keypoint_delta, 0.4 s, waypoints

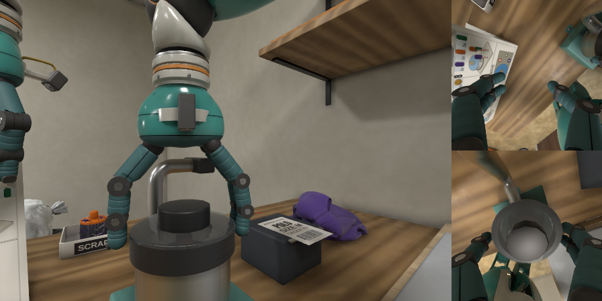R -45 82 226, 1 100 2, 96 -2 29, 111, tips 0 -66 145, 12 63 146, -12 62 146. L -268 17 231, -1 100 1, 93 1 -38, 69, tips 0 44 146, 12 -43 147, -12 -43 147. Base. Head 17 0. Camera 1085, 0 0 100, 100 0 0

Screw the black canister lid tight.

R501500500566501406434500590t500495500i500507500m500508500 L500500500505500499496500502t500500500i500500500m500499500 B500500500 E500499
